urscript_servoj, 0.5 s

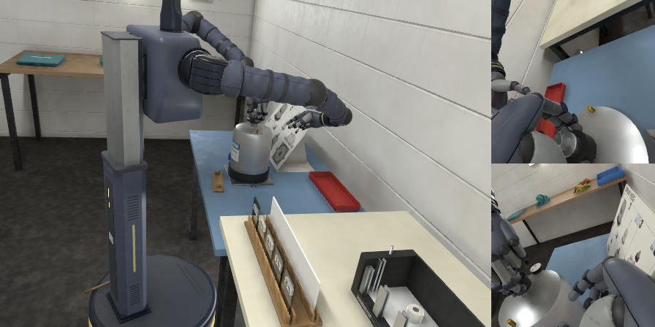R joints 84 25 -117 48 -4 76 139, 553 -81 992, -73 46 -50, 54 84 0, 16, tips 15 25 124, 16 68 126, 6 44 74, -10 40 66, -21 39 60. L joints 108 34 -123 110 112 -28 -24, 456 39 993, 1 0 -100, -13 99 0, 34, tips 16 -22 124, 24 -70 125, 6 -71 125, -10 -43 56, -22 -42 51. Torso joints 749. Base. Camera -510 -1206 1502, 55 72 -42, 82 -56 10
servoj([1.4589, 0.4300, -2.0374, 0.8347, -0.0666, 1.3309, 2.4188]) # right
rq_move(213) # right
set_thumb([0.015, 0.025, 0.124]) # right
set_index([0.016, 0.068, 0.126]) # right
set_middle([0.006, 0.044, 0.074]) # right
set_ring([-0.010, 0.040, 0.066]) # right
set_little([-0.021, 0.039, 0.060]) # right
servoj([1.8769, 0.6014, -2.1516, 1.9206, 1.9571, -0.4964, -0.4221]) # left
rq_move(166) # left
set_thumb([0.016, -0.022, 0.124]) # left
set_index([0.024, -0.070, 0.125]) # left
set_middle([0.006, -0.071, 0.125]) # left
set_ring([-0.010, -0.043, 0.056]) # left
set_little([-0.022, -0.042, 0.051]) # left
set_torso([0.749])
set_base([0.000, 0.000, 0.0000])

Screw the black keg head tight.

servoj([1.4546, 0.4257, -2.0370, 0.8244, -0.0659, 1.3357, 2.4166]) # right
rq_move(214) # right
set_index([0.016, 0.067, 0.125]) # right
set_little([-0.021, 0.039, 0.059]) # right
servoj([1.6206, 0.4795, -1.8328, 1.5482, 2.2772, -1.1786, -1.4454]) # left
rq_move(206) # left
set_thumb([0.015, -0.044, 0.118]) # left
set_index([0.022, -0.058, 0.122]) # left
set_middle([0.006, -0.059, 0.121]) # left
set_ring([-0.011, -0.043, 0.056]) # left
set_little([-0.021, -0.041, 0.051]) # left
set_torso([0.750])
